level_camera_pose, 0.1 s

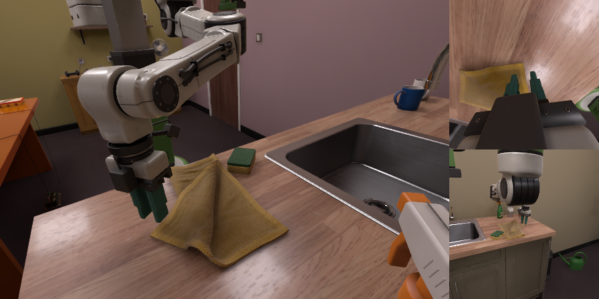R -149 294 319, 6 100 -3, -92 7 39, 26. Camera 1251, -2 46 89, 100 5 0
R463574330506600497408507539026

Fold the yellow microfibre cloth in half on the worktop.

R463578331511599495411512543026
